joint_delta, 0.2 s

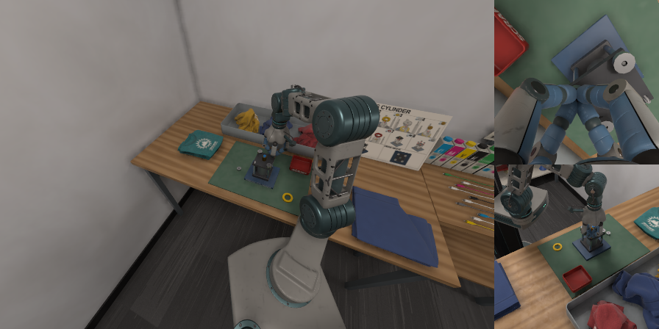R joints 43 -49 13 105 0 62 -59, 543 -79 163, 0 0 -100, 44 90 1, 6, tips 0 -13 156, 12 0 157, 0 12 156, -10 0 156. Torso joints 584. Base. Camera 15 150 732, 64 -12 -76, -18 -98 0

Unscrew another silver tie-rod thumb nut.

R519471513492509496233497t500501500i496500498m500498499r503500499 B500500500
